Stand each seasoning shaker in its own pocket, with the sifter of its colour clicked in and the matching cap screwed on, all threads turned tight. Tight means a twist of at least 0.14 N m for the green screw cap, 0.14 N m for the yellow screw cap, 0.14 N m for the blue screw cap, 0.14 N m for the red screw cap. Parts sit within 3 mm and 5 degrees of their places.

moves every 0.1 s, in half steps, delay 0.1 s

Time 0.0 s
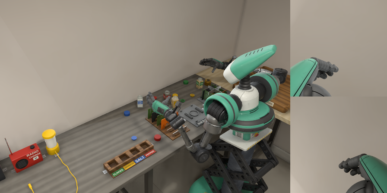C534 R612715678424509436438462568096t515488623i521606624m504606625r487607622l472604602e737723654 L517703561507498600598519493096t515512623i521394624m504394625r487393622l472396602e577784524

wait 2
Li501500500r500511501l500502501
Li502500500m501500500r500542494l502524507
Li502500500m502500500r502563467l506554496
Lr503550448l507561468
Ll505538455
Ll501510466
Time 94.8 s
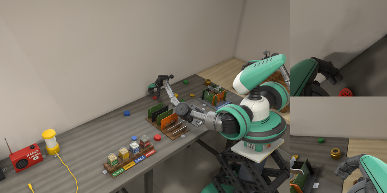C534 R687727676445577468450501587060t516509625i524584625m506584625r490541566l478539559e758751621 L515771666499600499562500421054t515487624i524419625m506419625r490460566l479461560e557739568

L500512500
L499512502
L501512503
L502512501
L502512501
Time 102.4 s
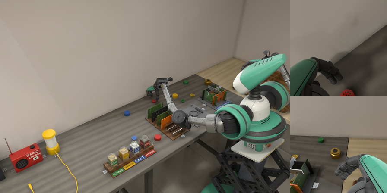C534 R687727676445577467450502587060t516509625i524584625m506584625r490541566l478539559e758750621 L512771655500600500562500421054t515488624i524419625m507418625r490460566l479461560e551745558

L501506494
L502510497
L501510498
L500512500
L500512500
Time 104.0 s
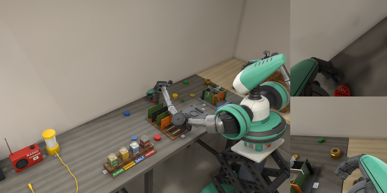C534 R687727676445577467450502587060t516509625i524584625m506584625r490541566l478539559e758750621 L512776654500600500562500421054t515488624i524419625m506419625r490460566l479461560e551748556

Lt500498500i500502500m500502500
Lt500495500i500505500m500505500
L503498499500498500500
Lt500496500i500505500m500505500
Lt500496500i500504500m500505500
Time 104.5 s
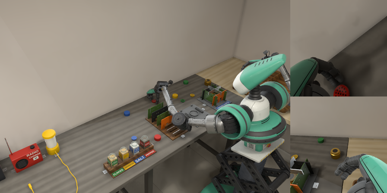C534 R687727676445577467450502587060t516509625i524584625m506584625r490541566l478539559e758750621 L513776654500600500562500422044t515483624i524424625m506424625r490460566l479461560e551748556

Li500504500m500505500
L500498500t500496500i500504500m500505500
Lt500496500i500504500m500505500
Lt500496500i500504500m500505500
Lt500496500i500504500m500505500
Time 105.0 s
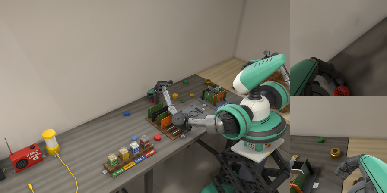C534 R687727676445577467450502587060t516509625i524584625m506584625r490541566l478539559e758750621 L513776654500600500562500422033t515478624i524430625m506431625r490460566l479461560e551748556

Lt500501500i500504500m500501500
L501490498i500504500
L499476497t500497499i500499500m500503499
L498452487t501487498i500502499m500506498r500499498l500500498
L495434474500502500500t501483496i499504498m500508497r500500497l501500497
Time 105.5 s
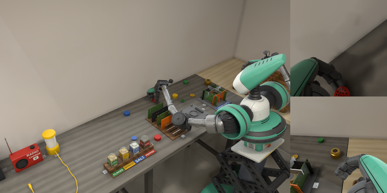C534 R687727676445577467450502587060t516509625i524584625m506584625r490541566l478539559e758750621 L513773654500600500562500422031t515479624i524433625m506433626r490460566l479461560e551747556

L492420448t501485497i499506498
L486416423i499506499m499509497r500500497l501499497
L484426401t501485497i499507499r500500497
L482440385t501483496m499510497r500500497l500500498
L481456375t501481495i499508498m500511496r500500497l500500498
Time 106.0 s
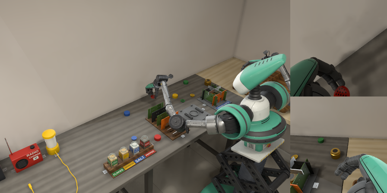C534 R687727676445577467450502587060t516509625i524584625m506584625r490541566l478539559e758750621 L510754636499600500562500421028t516476624i523434625m506433625r491460561l479460555e545744546

L479466370l500500498e480496391
L479476367r500499497l500499498e487492384
L478480364l500499498
L478484364499500497500
L479486367t500481495r499499499l500499499
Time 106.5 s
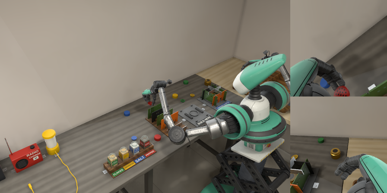C534 R687727676445577467450502587060t516509625i524584625m506584625r490541566l478539559e758750621 L504747603500600500562500421028t516476624i524434625m506433626r491459557l479459552e540743518

L482490392
L488494424
L493496446500500500500r500498499
L492498453e520454437
L491496450e527424430
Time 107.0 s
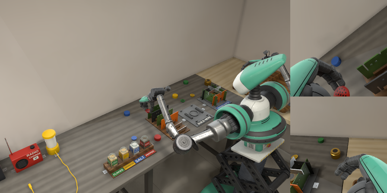C534 R687727676445577467450502587060t516509625i524584625m506584625r490541566l478539559e758750621 L501745581500600500562500421028t515476624i524434625m506433626r490458556l478459551e544736493

L493494451e542364425
L494492452499502502500e557338434
L493494446500500500500e557376453
L489494442e548432464
L488496439
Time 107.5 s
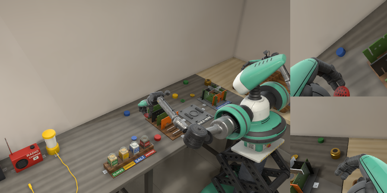C534 R687727676445577467450502587060t516509625i524584625m506584625r490541566l478539559e758751621 L499744567500600500562499421028t515476624i524434625m506433626r490457556l478459551e555706477

L487500419500500500500
L483502391
L481506378
L483512386
L486516412
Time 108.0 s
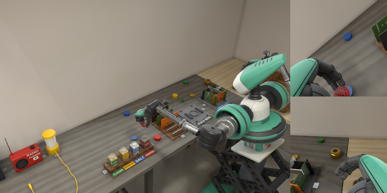C534 R687727676445577467450502587060t516509625i524584625m506584625r490541566l478539559e758750621 L494745543500600500562500421028t515476624i524434625m506433626r490457556l478459551e568698467

L489516442
L496510469
hold
L501500498
hold
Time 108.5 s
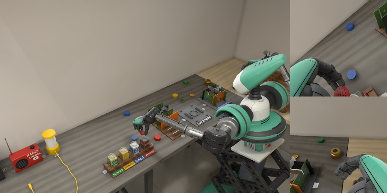C534 R687727676445577467450502587060t516509625i524584625m506584625r490541566l478539559e758750621 L493748532500600500562500421028t515476624i524434625m506433626r490457556l478459551e574699463

hold
R497496501
R489482507506498499500
R475462518511498497500
R461442525518496494500
R448428527521494492500
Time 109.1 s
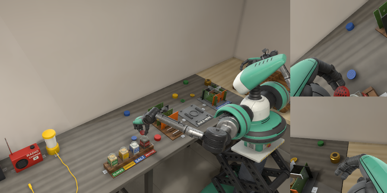C534 R682720679448580471449497586060t516509625i524584625m506584625r490541566l478539559e758743627 L493748532500600500562500421028t515476624i524434625m506433626r490457556l478459551e574699463

R440424524523494493500
R439426519522496495500
R449440511519496495500
R465460507514498497500
R485480502
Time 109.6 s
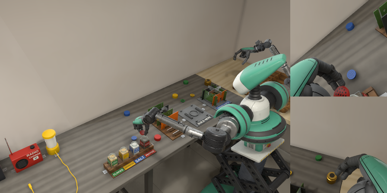C534 R670705684454587483445486582060t516509625i524584625m506584625r490541566l478539559e755727635 L492748532500600500562499421028t515476624i524434625m506433626r490457556l478459551e574699463

R497494501502500501500
hold
R500500500
hold
L502500497
L506502494
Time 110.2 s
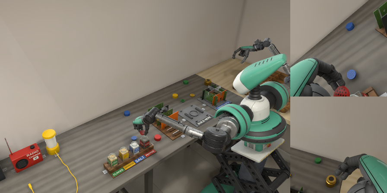C534 R669703684454587484445485582060t516509625i524584625m506584625r490541566l478539559e755724636 L492748532500600500562500421028t515476624i524434625m506433626r490457556l478459551e574699463

L509502494
L510502495
L510502495
L509504494
L506504494
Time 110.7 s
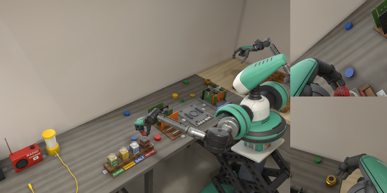C534 R669703684454587484445485582060t516509625i524584625m506584625r490541566l478539559e755724636 L495749530500600500562500421028t515476624i524434625m506433626r490457556l478459551e576698462

L502508497
L500510500
L500512500
L500512500
L500512500
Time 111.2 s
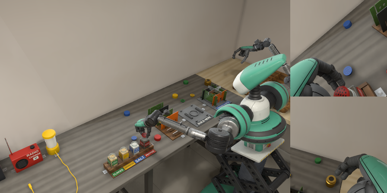C534 R669703684454587484445485582060t516509625i524584625m506584625r490541566l478539559e755724636 L495751530501600500562499421028t515476624i524434625m506433626r490457556l478459551e577698461

L500512500
L500512500
L500512500
L500512500
L500510500
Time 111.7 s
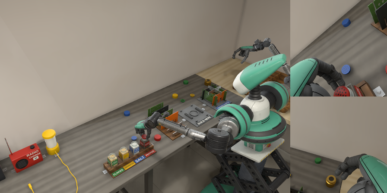C534 R669703684454587484445485582060t516509625i524584625m506584625r490541566l478539559e755724636 L495754530501600500562499421028t515476624i524434625m506433626r490457556l478459551e576699461

L500510500
L500514500
L500518500
L500500500
hold
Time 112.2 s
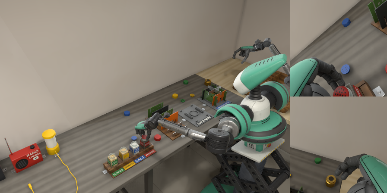C534 R669703684453587484445485582060t516509625i524584625m506584625r490541566l478539559e755724636 L495755530500600500562500421027t515476624i523435625m506433625r490457556l478459551e576699461

hold
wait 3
Lt500490498i500504499m500506498
Lt500499500i500500501m500501500
L500500500500498500500t500501500i500499500m500499500
Lt500501500i500498500m500498500
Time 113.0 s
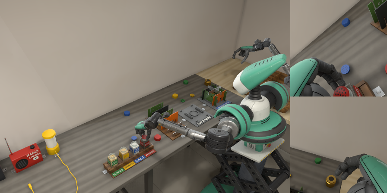C534 R669703684454587484445485582060t516509625i524584625m506584625r490541566l478539559e755724636 L495755530500600500562500421030t515477624i524434626m506432626r490457556l478459551e576699461

Lt500502500i500498500m500498500
Lt500502500i500497500m500497500
Lt500508500i500491500m500491500r500502504l500501502
Lt500508500i500489500m500490500r500501503l500502505
L501490498500502500500t500506500r500502507
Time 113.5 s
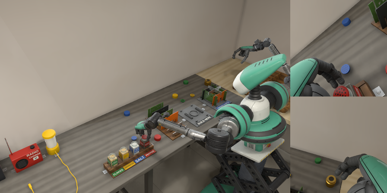C534 R669703684454587484445485582060t516509625i524584625m506584625r490541566l478539559e755724636 L495755530500600500562500422046t515485624i524424625m506423626r490458559l478460553e576699461

L500480500
L494468506i500498500r500500504l501500502
L490468513r500500502
L484480523r500500502l500500502
L479498527l500500502
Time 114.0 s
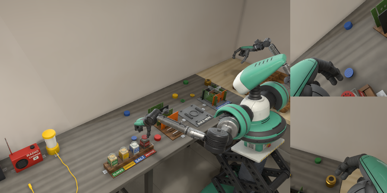C534 R669703684454587484445485582060t516509625i524584625m506584625r490541566l478539559e755724636 L493749532500600500562500421052t515487624i524420625m506420626r490459565l479461557e574699463

L481510523
L486512515r500500501
hold
L499502502
Ll500500501
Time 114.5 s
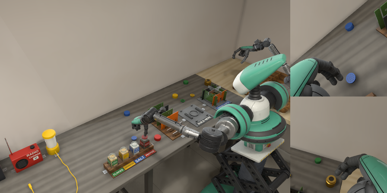C534 R669703684454587484445485582060t516509625i524584625m506584625r490541566l478539559e755724636 L491751536500600500562500421052t515487624i524420625m506420626r490459566l478461559e570700465

hold
L500500500
L500504500
L500510500
L500514500
L500516500
L500518500
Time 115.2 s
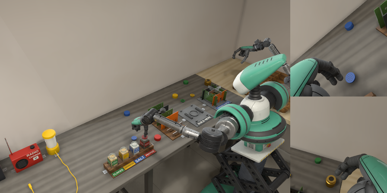C534 R669703684454587484445485582060t516509625i524584625m506584625r490541566l478539559e755724636 L490752536500600500562500421053t515487624i524420625m506420626r490459566l478461560e570701465

L500522500t500499500
L498526499
L498528499
Lt501498501
hold
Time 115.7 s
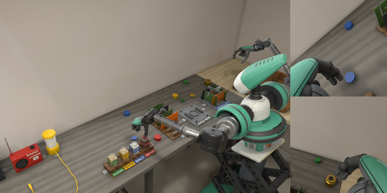C534 R669703684453587484445485582060t516509625i524584625m506584625r490541566l478539559e755724636 L491753536500600499562499422053t514488624i524420625m506420626r490459566l478461560e569701465

Lt502498501
hold
L498528499
L498532499t502498501
L498536499
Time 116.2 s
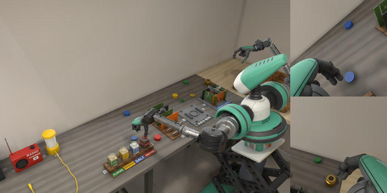C534 R669704684453587484445485582060t516509625i524584625m506584625r490541566l478539559e755724636 L491753536501600499562498422052t514487624i524420625m506420626r490459566l478461560e569701465

L498538499t503498501
L498540499
L497542501
hold
hold
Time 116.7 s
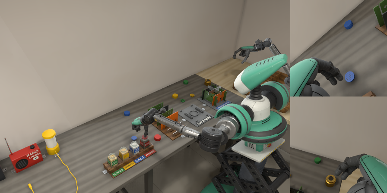C534 R670703684453587484445485582060t516509625i524584625m506584625r490541566l478539559e755724636 L491753536501600498562498422052t514487624i524420625m506420626r490459566l478461560e569701465

L493506500500500500500t504498501
L494506499504500500500e502518492
Le505534484
L501506498t500499500e502540485
Lt499499500e497540489
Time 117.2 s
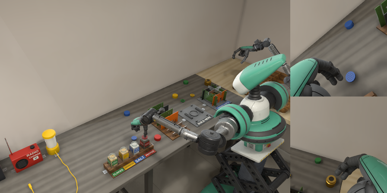C534 R669703684453587484445485582060t516509625i524584625m506584625r490541566l478539559e755724636 L490752536501600499562499422051t517486625i524420625m506420626r490459566l478461560e568706464

Lt498500500e494538494
Le496536495
Le495538497
L498510499t498500499e498536496
Le496530500
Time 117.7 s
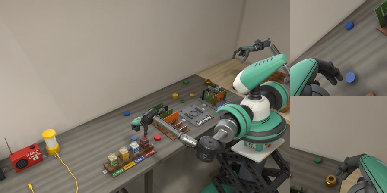C534 R669703684453587484445485582060t516509625i524584625m506584625r490541566l478539559e755724636 L490752536501600500562499422052t516486625i524420625m506420626r490459566l478461560e567714463

Lt498500499e494532501
Lt498500500e498534499
L499508497t497500500e497532501
L499508497e496530502
Le495530504
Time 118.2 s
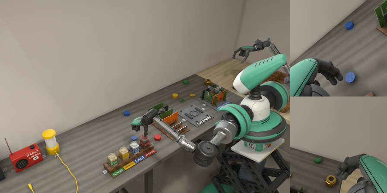C534 R669703684453587484445485582060t516509625i524584625m506584625r490541566l478539559e755724636 L490752536501600500562500422052t516486624i524420625m506420626r490459566l478461560e566722464

Le495530504
Lt497500501e496528502
L498510496t497501501i500499500m500499500e497524501
L500516496
L506518499t497501500
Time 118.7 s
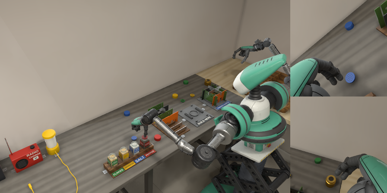C534 R669704684453587484445485582060t516509625i524584625m506584625r490541566l478539559e754724636 L490752536500600500562500421052t515486625i524419625m506419626r490459566l478461560e564729465

L511502509504498500500t497502500
L519484523512492503500t499503500
L533472549523486505500t502503500
L550468571530482504500t502501500
L565478589533478499500t503500500
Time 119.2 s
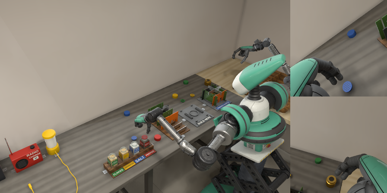C534 R668703684454587484445485582060t516509625i524584625m506584625r490541566l478539559e754724636 L495749544498599510567509426055t513489624i524419625m506419626r490459566l478461560e566730464

Re501500498 L569490601536476492500t502499500e508508495
L569500606534476486500e494502506
L568502608530476481500e476492516
L571506610522478476500e456480529
L572502612514478473500e442474549
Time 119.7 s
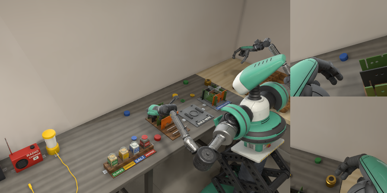C534 R669703684454587484445485582060t516509625i524584625m506584625r490541566l478539559e754724636 L516747574505592539583517448054t515488624i524419625m506419626r490459566l478461560e564729465

L570504611507478474500
L569504613501478475500
L571502614499478476500
L571504614495478478500e427448622
L573504613493478481500e439444634
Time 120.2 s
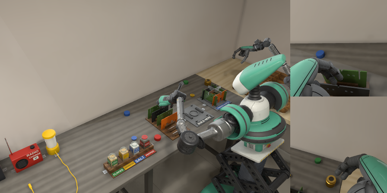C534 R668703684454587484445485582060t516509625i524584625m506584625r490541566l478539559e755724636 L535748603517590541594498465054t515488624i524419625m506419626r490459566l478461560e545719489

L573504613491478485500e455444649
L573514613487478487500e472452664
L574512616482478491500
L575520614478476498500
L579528612475476503500e541468689
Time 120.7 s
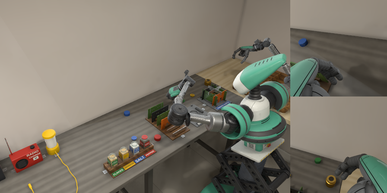C534 R668703684454587485445485582060t516509625i524584625m506584625r490541566l478539559e755724636 L553752631518593531598486486054t515488624i524419625m506419626r490459566l478461560e540707532

L577540608470476507500e567472685
L571550602468476511500e589488675
L560560586468478513500e599508652
L548566567470480514500
L531560541477484511500
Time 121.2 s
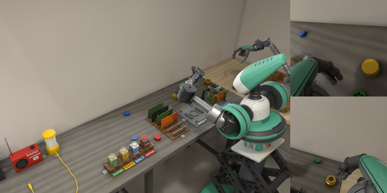C534 R669703684454587485445485582060t516509625i524584625m506584625r490541566l478539559e755724636 L568763652505599509599494508054t515488624i524419625m506419626r490459566l478461560e557704567

L517540522486490508500
L505522508
L502506501499500502500
L500498500
hold
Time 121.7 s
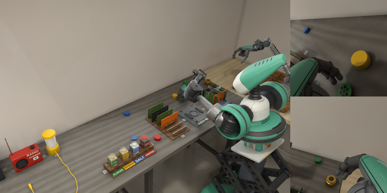C534 R669703684454587485445485582060t516509625i524584625m506584625r490541566l478539559e755724636 L571771656500600500599500515054t515488624i524419625m506419626r490459566l478461560e569710580

hold
L497502498
L492504498
L490506496
L492504498
L495504497
